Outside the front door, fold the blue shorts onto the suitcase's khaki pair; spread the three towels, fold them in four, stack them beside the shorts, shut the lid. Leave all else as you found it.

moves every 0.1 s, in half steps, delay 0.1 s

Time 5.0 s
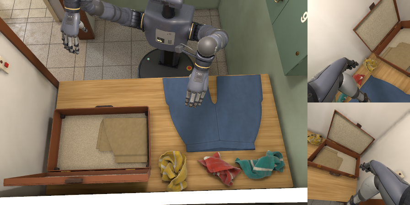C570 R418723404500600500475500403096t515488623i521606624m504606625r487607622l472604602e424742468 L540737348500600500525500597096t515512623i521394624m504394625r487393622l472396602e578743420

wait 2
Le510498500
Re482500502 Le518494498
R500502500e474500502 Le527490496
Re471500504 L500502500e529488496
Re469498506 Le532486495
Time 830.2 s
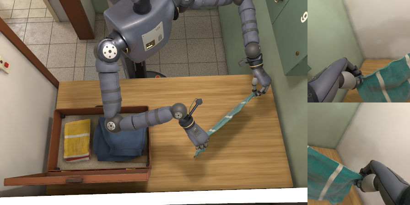C570 R559782302524595480563469429000t515542624i521553626m504549626r487547622l473549609e455769322 L630782363493589456437530572000t515458624i522448626m503451626r487453621l472451609e613741483

R530464467 L530464467
R523470472 L523472472
R516478480 L518478481
R508488491 L509488490
hold
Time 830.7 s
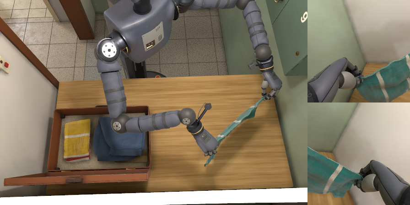C570 R566773293524595481563469429000t515542624i521553626m504549626r487547622l473549609e463763320 L637774355493589456437530572000t515458624i522448626m503451626r487453621l472451609e615739475

L499500502
hold
hold
hold
hold
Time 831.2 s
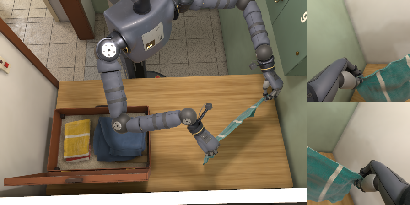C570 R567773293524595480563469429000t515542624i521553626m504549626r487547622l473549609e463763320 L637773355493589456437531571000t515458624i522448626m503451626r487453621l472451609e615739474

hold
hold
hold
hold
hold
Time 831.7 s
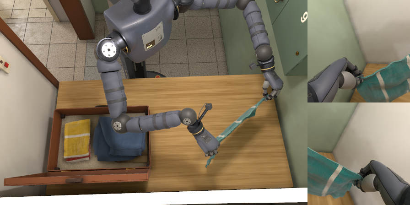C570 R567773293524595480563469429000t515542624i521553626m504549626r487547622l473549609e463763320 L637773355493589456437531571000t515458624i522448626m503451626r487453621l472451609e615739474

hold
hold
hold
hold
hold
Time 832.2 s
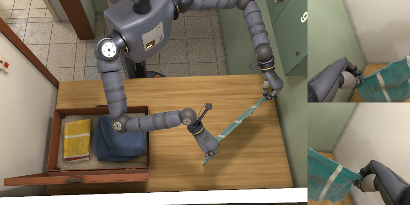C570 R567773293524595480563469429000t515542624i521553626m504549626r487547622l473549609e463763320 L637773355493589456437531571000t515458624i522448626m503451626r487453621l472451609e615739474

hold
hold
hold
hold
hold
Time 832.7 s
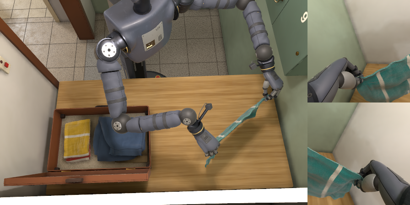C570 R567773293524595480563469429000t515542624i521553626m504549626r487547622l473549609e463763320 L637773355493589456437531571000t515458624i522448626m503451626r487453621l472451609e615739474

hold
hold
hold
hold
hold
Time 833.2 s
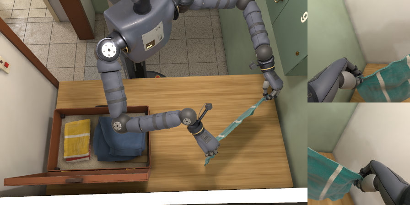C570 R567773293524595480563469429000t515542624i521553626m504549626r487547622l473549609e463763320 L637773355493589456437531571000t515458624i522448626m503451626r487453621l472451609e615739474

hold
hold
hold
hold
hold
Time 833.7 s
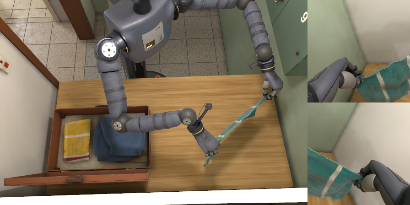C570 R567773293524595480563469429000t515542624i521553626m504549626r487547622l473549609e463763320 L637773355493589456437531571000t515458624i522448626m503451626r487453621l472451609e615739474

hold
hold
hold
R501490498 L500490500499500497500
R501480498498500499500 L501480498
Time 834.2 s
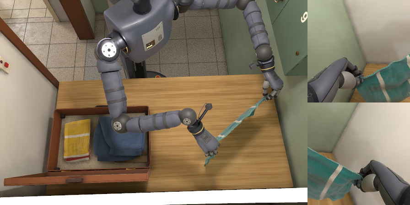C570 R567773293524595480563469429000t515542624i521553626m504549626r487547622l473549609e463763320 L637773355493589456437531571000t515458624i522448626m503451626r487453621l472451609e615739474

R502468497 L505468496499500497500
R502462494498500499500 L505460496501498496500
R503458492497500498500 L503456495
R503460495 L503460495499500497500
R502466497499500497500e506478492 L503466495498500496500
